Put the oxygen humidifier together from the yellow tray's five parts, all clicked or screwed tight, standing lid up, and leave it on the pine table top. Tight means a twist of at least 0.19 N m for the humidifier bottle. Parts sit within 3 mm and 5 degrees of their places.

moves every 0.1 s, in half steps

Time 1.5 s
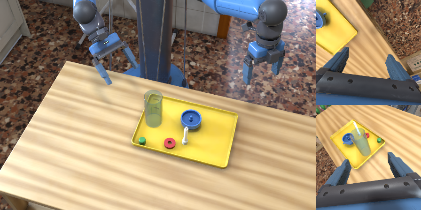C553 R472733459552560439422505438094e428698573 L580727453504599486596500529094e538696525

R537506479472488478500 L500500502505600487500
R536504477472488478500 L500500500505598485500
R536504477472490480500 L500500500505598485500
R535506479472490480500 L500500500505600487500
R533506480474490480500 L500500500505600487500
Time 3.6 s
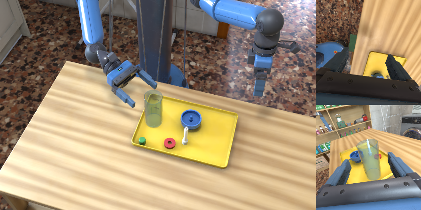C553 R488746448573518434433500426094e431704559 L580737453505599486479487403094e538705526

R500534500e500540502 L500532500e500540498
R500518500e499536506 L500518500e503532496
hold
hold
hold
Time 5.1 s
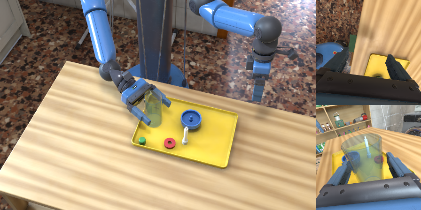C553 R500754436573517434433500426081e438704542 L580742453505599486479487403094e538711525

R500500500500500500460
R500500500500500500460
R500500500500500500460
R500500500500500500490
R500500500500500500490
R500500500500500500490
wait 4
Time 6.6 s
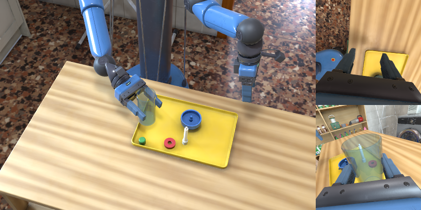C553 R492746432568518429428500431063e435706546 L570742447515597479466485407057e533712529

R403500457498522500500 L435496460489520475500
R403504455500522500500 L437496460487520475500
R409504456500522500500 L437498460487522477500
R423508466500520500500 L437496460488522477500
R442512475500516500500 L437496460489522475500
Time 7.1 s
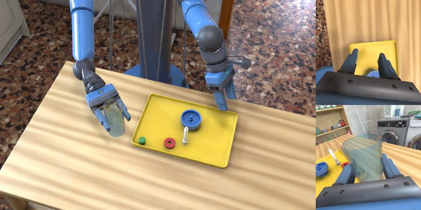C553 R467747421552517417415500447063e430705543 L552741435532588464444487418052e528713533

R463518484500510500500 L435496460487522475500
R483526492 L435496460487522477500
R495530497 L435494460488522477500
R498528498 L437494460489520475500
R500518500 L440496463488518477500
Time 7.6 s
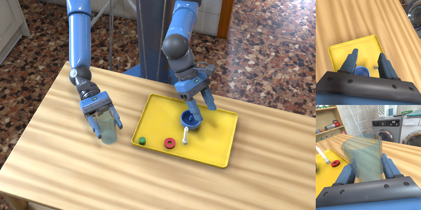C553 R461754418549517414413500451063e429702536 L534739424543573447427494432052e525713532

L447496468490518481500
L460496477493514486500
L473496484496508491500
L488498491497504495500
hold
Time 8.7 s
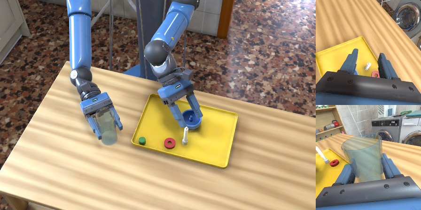C553 R461755418548517414413500451063e429702536 L525739418545564438419500441052e523712530

hold
hold
hold
hold
hold
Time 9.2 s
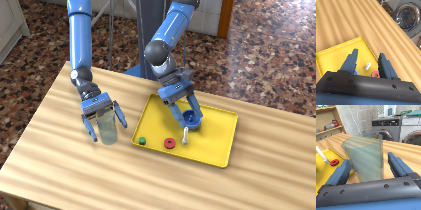C553 R462755418548517414413500451094e429702536 L525739418545564438419500441052e523712530

R497498504 L496498501
R488494520 L482500498
R477490540 L466502495
R464482564500498500500 L450512494
R455474578 L440526494
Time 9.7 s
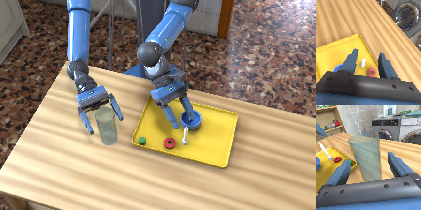C553 R457753427548518414413500451094e427708549 L518740417545564438419500441052e521712527

R456466573505496503500 L454544494
R459458559511490508500 L476562497
R459452549516486512500 L488566498
R460446543521484515500 L490564498
R459442538523484517500 L492554498
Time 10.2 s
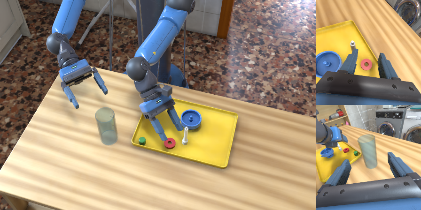C553 R445741444554532422418499443094e424712568 L510756416546564438420500441052e518711524

R460446536523484517500 L496538501
R465456531520486512500 L498522502
R475466523514490509500
R487478514509492506500
hold
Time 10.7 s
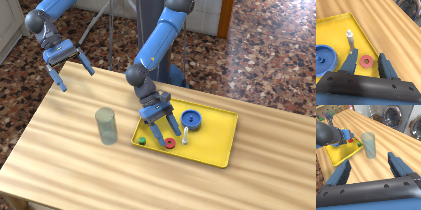C553 R436730451557550435425500434094e423712566 L509761416545564438419500441052e518711523

R500498500
hold
hold
L500510500
L502520498
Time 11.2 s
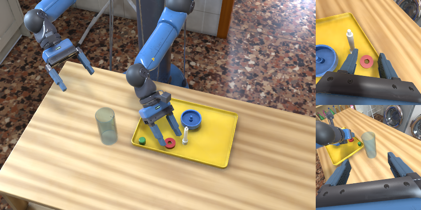C553 R436730451557550435425500434094e422712566 L509763416545564438419500441052e518711523

L502520498
L500516498500500500479
L500510500
L500506500
hold
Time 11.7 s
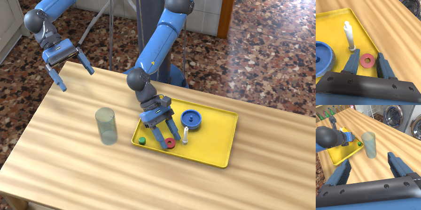C553 R436730451558550435425500434094e422712566 L510766415545564438419500441043e517710522

hold
hold
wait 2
R500500500481484523500 L502480502
R500500500460466545500 L503458505
R500498502449456559500 L510436512500502500500
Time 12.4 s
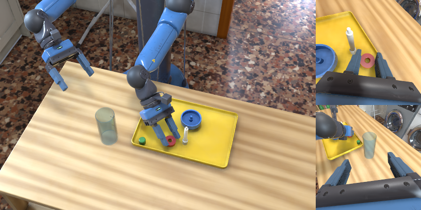C553 R436730451557550435436477426094e423712566 L510762416545564438419500441037e518711523

R500498502443450566500 L518420520500502500500
R502500500441448567500 L527416528
R500500500441448567500 L535424536500502500500
R500500500440448569500 L547454551
R500498500440448569500 L557488561500502498500
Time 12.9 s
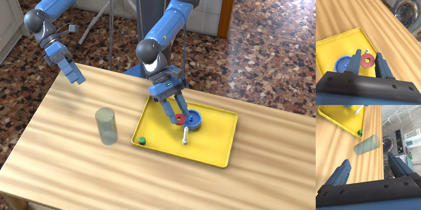C553 R436730451557550435508418444094e423712566 L518743425543565437418499443037e524713535

R502498502440446569500 L554518556
R500498502441448567500 L540534543
R498500500446454560500 L523538525500500500500
R500502498457462550500 L508532510
R500502498475478530500 L502518502
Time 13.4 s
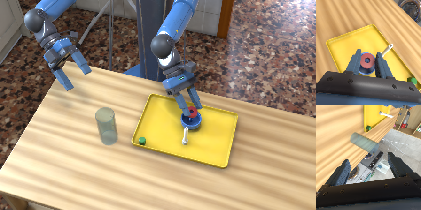C553 R436730451557550435569428506094e423712566 L528750435543564437417500444037e529713548

R500500500492492511500
hold
hold
hold
hold
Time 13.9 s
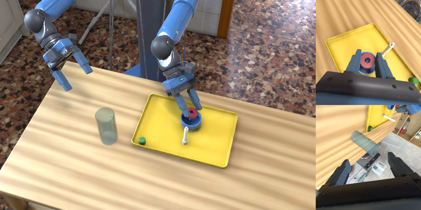C553 R436730451557550435572432511094e423712566 L528751435543565437417500444037e529713548

L500508498
L501518496
L500520498
L500518500
L500514502
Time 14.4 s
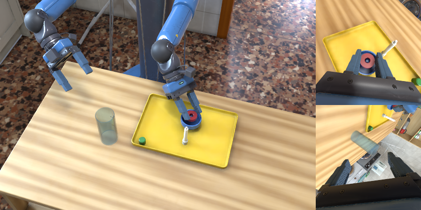C553 R436730451557550435572432511094e423712566 L528755435543565437417500444037e529713547

L500512502500500500510
L500510500500500500505
hold
hold
L500500500
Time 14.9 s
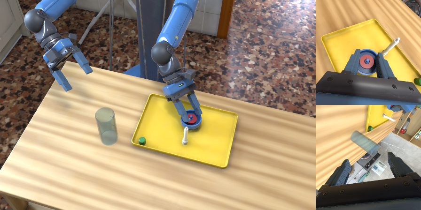C553 R436730451557550435572432511094e423712566 L528757435543564437417500444042e529713547

hold
hold
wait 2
L496480499500502500494
L487464495500506500500
L461472484498518500500
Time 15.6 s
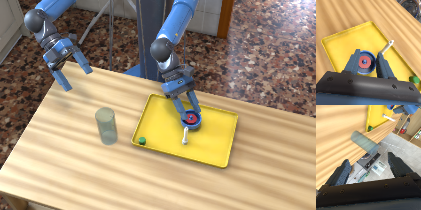C553 R436730451557550435572432511094e423712566 L526753434542565436416500445042e529713547

L436486472498528500500
L425496468498534500500
L423498466498536500500
L423500467498534500500
L423502469498534500500
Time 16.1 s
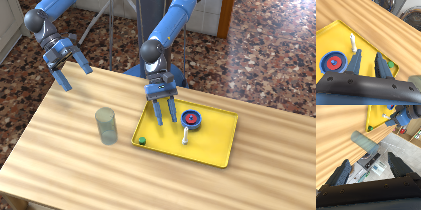C553 R436730451557550435572432511094e423712566 L504752425519563424403500476036e527713542

L425506470498536502500
L427512470498534502500
L432516473498532500500
L443522478498528500500
L466526487500516500500
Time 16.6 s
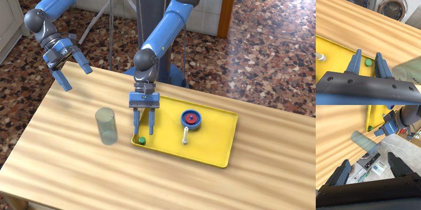C553 R436730451557550435572432511094e423712566 L486757417497561421400500505036e524713536

L486528497500506502500
L496518501500504502500
R500498500
hold
hold
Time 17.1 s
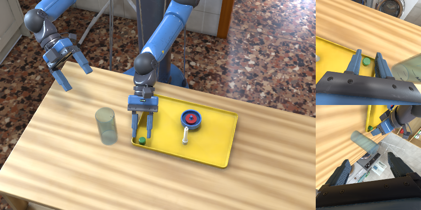C553 R436730451557550435572432511094e422712566 L485760417494561421400500507036e523713535

L500510498
L500522498
L500522498
L502516498500500500464
L502510498
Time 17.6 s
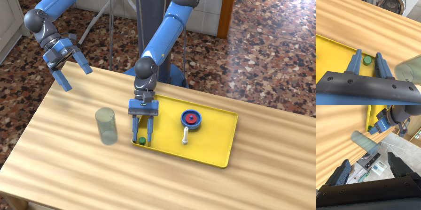C553 R436730451557550435572432511094e422712566 L486764417494561421400500507036e523713534

L500504500
hold
hold
L500500500
hold
hold
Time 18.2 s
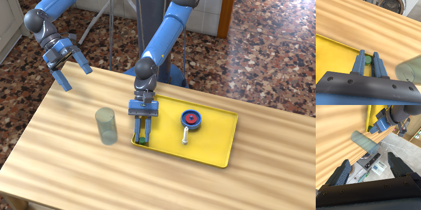C553 R436730451557550435572432511094e422712566 L485765417494561421400500507021e523713534

hold
R500500500481484521500 L500480500
R500500500460466545500 L506458499500498500500
R500500502449454559500 L531446500500488500500
R500500502443450566500 L559440502500478500500
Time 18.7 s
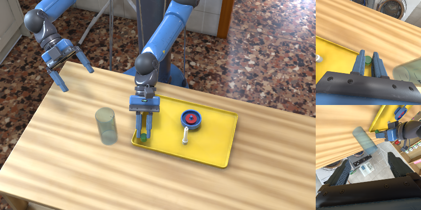C553 R436730451557550435582461543094e422712566 L488757416497561421400500503020e524713535

R500498500441448567500 L578440500500472500500
R502498500441448567500 L586444500500470500500
R500500500439448569500 L588448500500468498500
R500500500439448569500 L586448500500468498500
R500500500440448569500 L578452500500470500500
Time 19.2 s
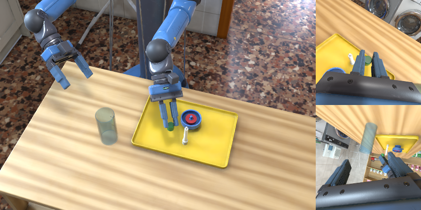C553 R436730451557550435547546576094e423712566 L511742417519562424403499476020e525713537

R500500500441448567500 L567462502500476500500
R500500500446454560500 L545486501500484498500
R500498500457462550500 L520506500498492498500
R500498500475476530500 L508510500498496500500
R500500500492492511500
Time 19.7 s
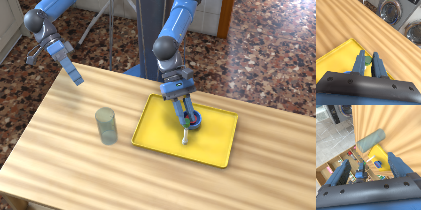C553 R436730451558550435487584553094e422712565 L522738417529561426407500463020e526713537

hold
hold
L500506500
L500514498
L500516498
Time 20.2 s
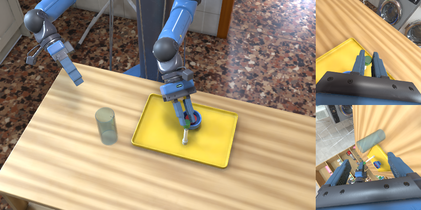C553 R436730451557550435486584552094e422712566 L522740417529561427407500463020e526713537

L500512500
L500512502
L500512502
L502514500502500500500
L502516498504500501500
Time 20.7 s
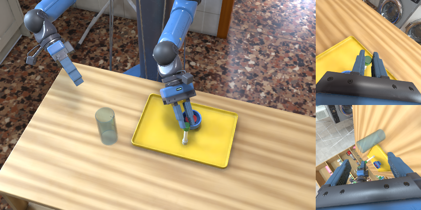C553 R436730451557550435486584552094e422712566 L522743417529561426407499463020e526713537

L500522498
L502528498506500501500
R501502496500500500500 L502528498
hold
hold
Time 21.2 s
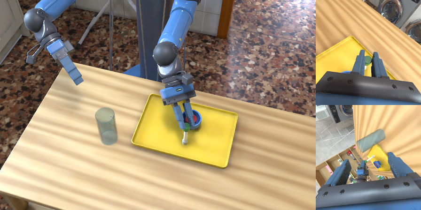C553 R436730452557550435486584552094e422712566 L522743416529561427407500463020e525713536

L502528500
L502522500
L502490502504500501500
R501500496 L505454507502500500500
L510426529498498500500
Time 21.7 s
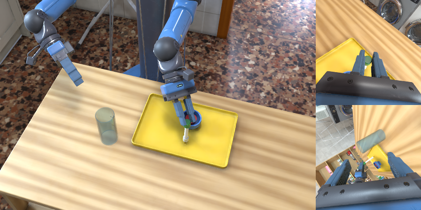C553 R436730451557550435486584552094e422712566 L522737418529562427407500463020e526713537

L516426559498496500500
L521442574498494500500
L523460576500494500500
L516488552
L509510524500498498500
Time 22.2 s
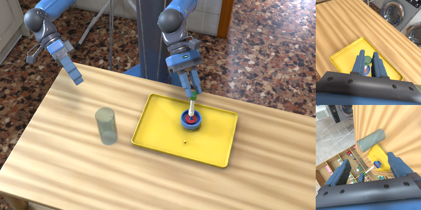C553 R436730452557550435486584552094e422712566 L527727435532562428409499460020e529713550

L505512507
hold
hold
hold
hold
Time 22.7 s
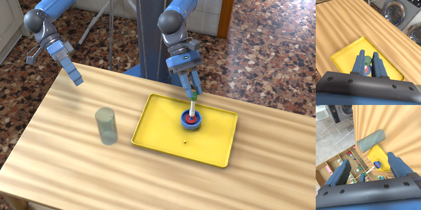C553 R436730451557550435486584552094e422712566 L527728435532562428409500459020e530713551

hold
hold
hold
L498508500
L498514500
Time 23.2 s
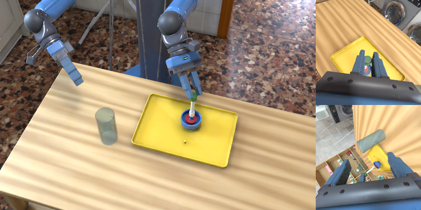C553 R436730451557550435486584552094e422712566 L527729435532562428409500459020e530713552

L500514500
L502514500
L502516500
L500518500
L500518498502500500500
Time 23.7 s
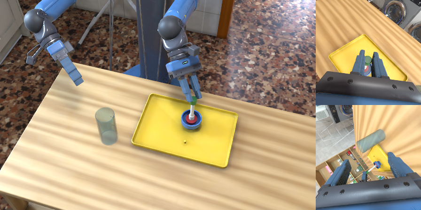C553 R436730451557550435486584552094e422712566 L527734435532561428409500459020e530713552

L500518498
L500522500504500503500
L502528500505500503500
L502528498
hold
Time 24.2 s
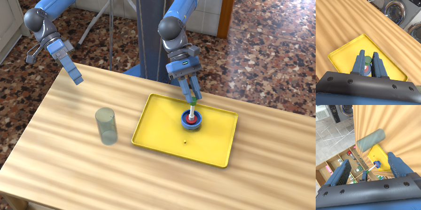C553 R436730452557550435486584552094e422712566 L527734435532561428409499459020e530713552

hold
L498492500505500503500
L493462503503500507500
L484450497498498518500
L475462503500498531500
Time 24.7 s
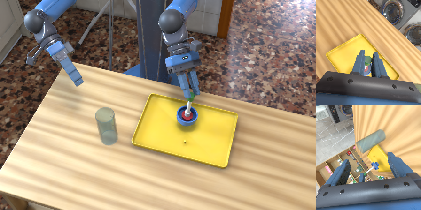C553 R436730451557550435486584552094e422712566 L524727434526565429410490458020e530713551

L470474506501498535500
L469480504503498535500
L469484502503500535500
L469484500502500537500
L471484500503498535500
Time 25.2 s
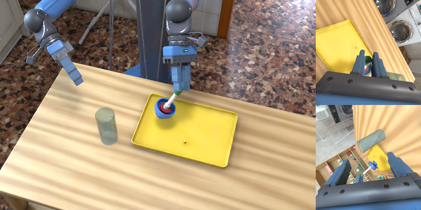C553 R436730451557550435486584552094e422712566 L517722436505571430417464457020e528713548

R500500498500500500472 L471484502501498535500
R503492496501494494500 L469482504501498535500
R508482493502488488500 L469482504503498535500
R511474488504480482500 L469482502503500535500
R515470485505474477500 L469482500500500537500
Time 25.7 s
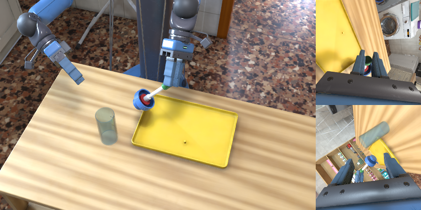C553 R438726449570544443489584553068e420711560 L507717436479570431437437455020e528713547

R514466482505474475500 L469480500500498537500
R514464482507474475500 L469480502503498535500
R515464485507472477500 L469480504503498535500
R513464486505472477500 L471480504503498535500
R511464486505472475500 L473480502501498535500
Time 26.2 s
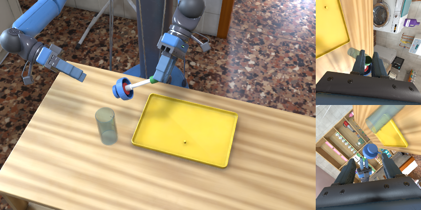C553 R442716444590528467495583555066e414704542 L499712436458560432463420452020e528713547

R512464484505474475500 L471480502500500537500
R512464484505474475500 L471478502502500537500
R511464486505472477500 L473478502503498535500
R511466486506474479500 L473480501501498533500
R509470488506478481500 L477482501500500529500
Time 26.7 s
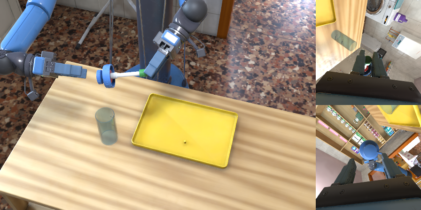C553 R445706440599506492499580559066e409690522 L491706437441544432492414450020e528713549

R506476491503484484500 L483486503501500523500
R503484495502490490500 L489490502501500515500
R502492498501494496500 L494494501498500508500
hold
L500498502500500500500
